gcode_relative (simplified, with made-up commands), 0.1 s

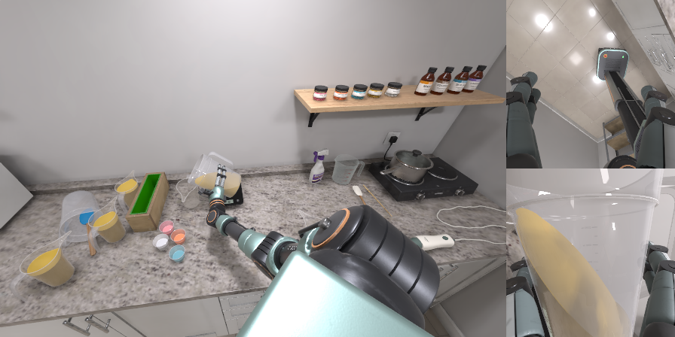R 685 -517 182, 76 -64 6, -41 -41 82, 126, tips 0 -78 144, 12 69 147, -12 69 147. L 315 325 574, 0 0 -100, 0 -100 0, 126, tips 0 75 145, 12 -74 147, -12 -74 147. Camera 108 -70 802, 48 -62 -62, -79 -61 0

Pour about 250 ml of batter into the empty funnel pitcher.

T1 G91 G1 X-0.3 Y0.4 Z0.5 A0.0 B0.0 C0.0 S114.7
